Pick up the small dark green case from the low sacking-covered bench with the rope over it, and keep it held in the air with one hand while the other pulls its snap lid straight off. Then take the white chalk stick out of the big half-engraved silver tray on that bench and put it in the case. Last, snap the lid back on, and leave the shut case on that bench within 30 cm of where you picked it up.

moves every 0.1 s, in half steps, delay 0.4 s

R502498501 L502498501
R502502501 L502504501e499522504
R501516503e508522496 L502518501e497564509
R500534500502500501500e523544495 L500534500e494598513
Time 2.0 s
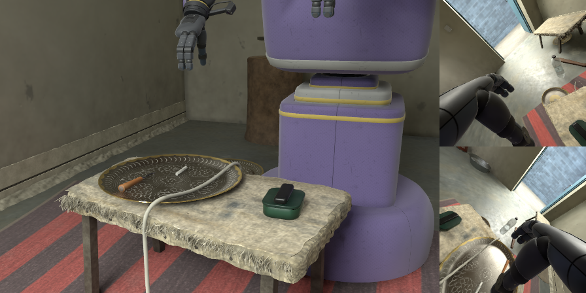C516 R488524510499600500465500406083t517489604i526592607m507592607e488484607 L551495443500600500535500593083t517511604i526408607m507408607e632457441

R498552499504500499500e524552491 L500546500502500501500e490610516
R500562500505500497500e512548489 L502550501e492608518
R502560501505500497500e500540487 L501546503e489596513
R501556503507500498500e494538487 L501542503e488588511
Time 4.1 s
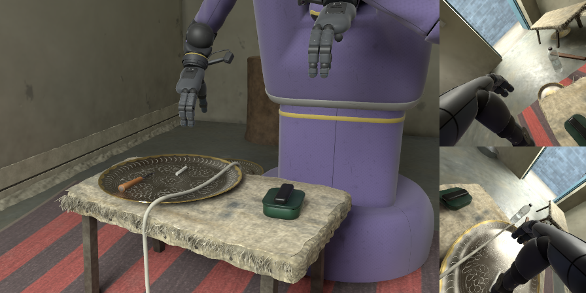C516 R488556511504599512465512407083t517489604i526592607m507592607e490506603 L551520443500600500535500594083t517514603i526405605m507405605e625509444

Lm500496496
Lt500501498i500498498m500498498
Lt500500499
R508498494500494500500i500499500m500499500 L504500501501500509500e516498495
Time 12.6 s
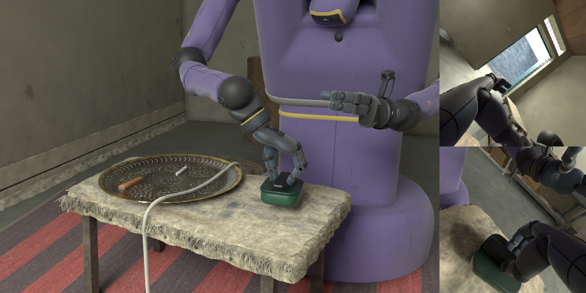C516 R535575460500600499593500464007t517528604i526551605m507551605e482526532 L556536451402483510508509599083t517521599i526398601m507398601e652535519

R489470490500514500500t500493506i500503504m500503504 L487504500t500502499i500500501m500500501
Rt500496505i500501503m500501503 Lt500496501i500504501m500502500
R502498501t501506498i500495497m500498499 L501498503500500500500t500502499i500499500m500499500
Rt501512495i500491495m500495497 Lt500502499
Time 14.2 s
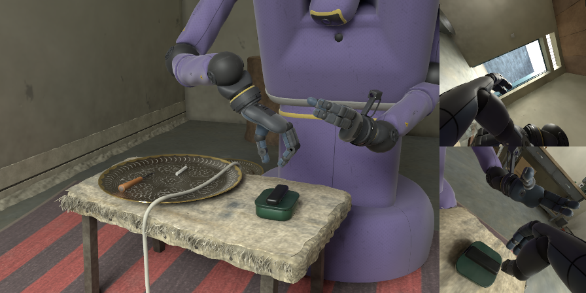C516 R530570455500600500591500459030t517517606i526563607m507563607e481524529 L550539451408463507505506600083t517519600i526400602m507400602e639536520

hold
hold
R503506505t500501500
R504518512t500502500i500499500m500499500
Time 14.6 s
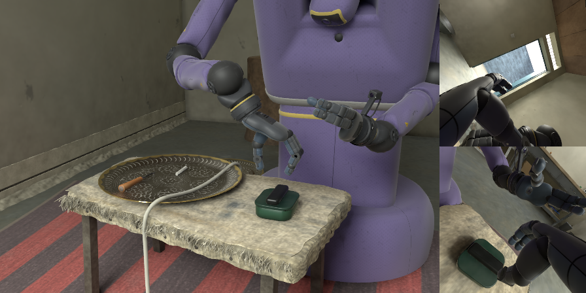C516 R530571455501600500592499462048t517508606i526572607m507572607e481524529 L550539451408463507505506600083t517519600i526400602m507400602e639536520

R508534520t500508499i500495499m500497499
R509544522t500501500i500499500m500499500
R509548518i500499500m500499500
R505544510t500498500
R503534503
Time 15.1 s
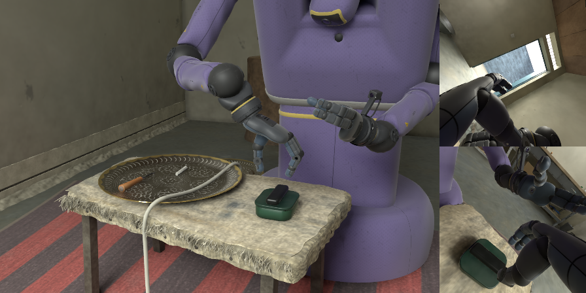C516 R531576457500600500592500461044t517511606i526571607m507571607e482525531 L550539451408463507505506600083t517519600i526400602m507400602e639536520

R502522501
R502514501
R499510502
R499506502
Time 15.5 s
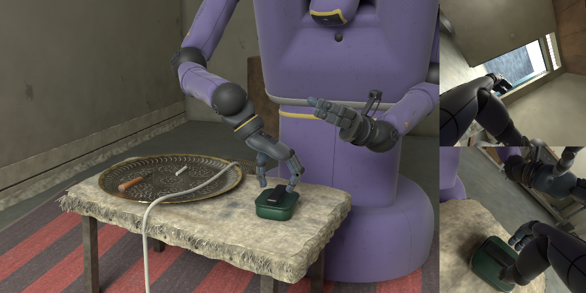C516 R532585460500600500592500462043t517511605i526570607m507570607e485527533 L550539451408463507505506600083t517519600i526400602m507400602e639536520

hold
hold
R499500502t500509500i500494499m500497500
R499498502t502530493i500480494m500489497
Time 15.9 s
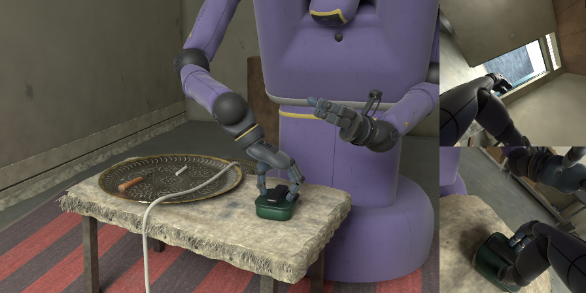C516 R532588459500600500592500462044t517510605i526570607m507570607e486527532 L550539451408463507505506600083t517519600i526400602m507400602e639536520

Rt505547482i500468487m500481495
R499496502t506545475i500467483m500481494
Rt506541476i500467483m500481494
Rt506541475i500467482m500480493
hold
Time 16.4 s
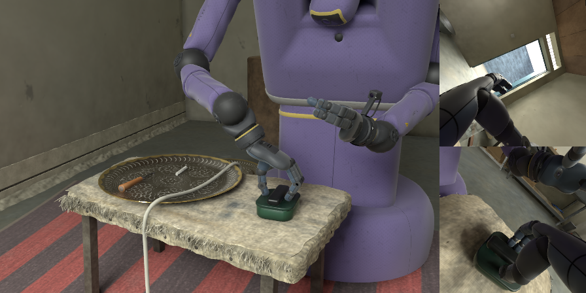C516 R532588459500600500592500462023t517523604i526562605m507562605e486528532 L550539451408463507505506600083t517519600i526400602m507400602e639536520

Rt506542474m500481493
hold
hold
R502486501 Lt500497502i500503501m500502501
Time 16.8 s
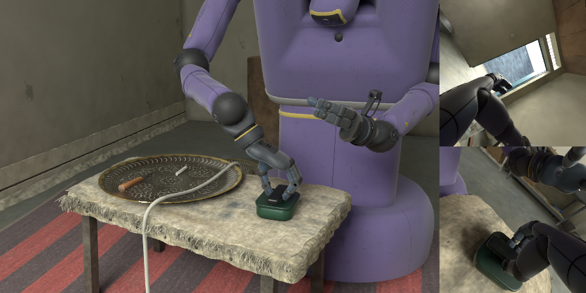C516 R532587459500600500592500462021t517524604i526560605m507561605e485527533 L550539451408463507505506600083t517519600i526400602m507400602e639536520

R502472501 Lt500489504i500509502m500505501
R498450499499502502500 Lt500497502i500503501m500502501
R497434497500504500500 Lt500490503i500508502m500504501
R492422491500512500500 Lt500501499i500500501m500498500
R486422485500522500500 Lt500505498i500497500m500497500
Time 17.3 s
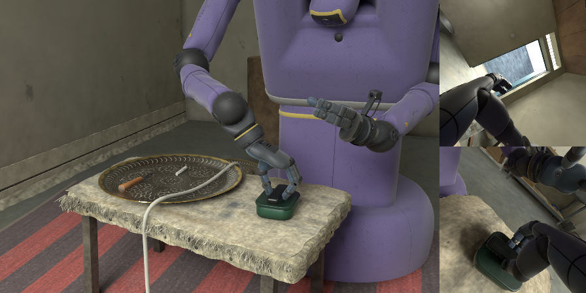C516 R532586459500600500592500461021t517524604i526561606m507561606e485527533 L550539451408463507505506600083t517518601i526402603m507402603e639536520

R480422478500530500500 Li500496499m500496499
R480430478500532500500
R487456487500520500500 Le510504484
R497484497 Le522506472
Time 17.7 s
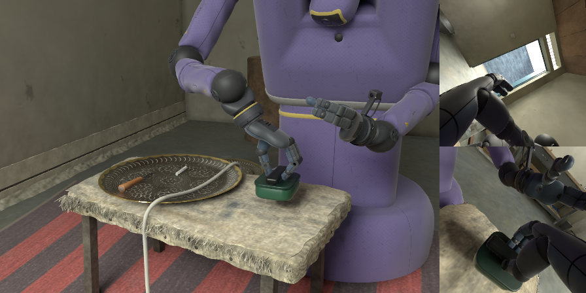C516 R530570457500600500588500453021t517524604i526561606m507561606e480525533 L550539451408463507505506600083t517513602i526405604m507405604e639536520

Le527504465
R502496501500500500500 Le525504464
Le522504465
Le520502465
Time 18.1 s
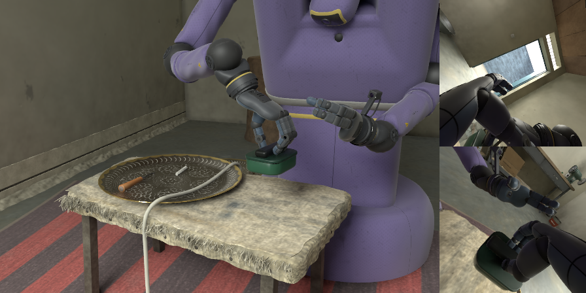C516 R527560454500600500580500440021t517524604i526561606m507561606e479524533 L550539451408463507505506600083t517517601i526402603m507402603e642536517

Le520500465
Le519500462
Le517500461
Le516498459
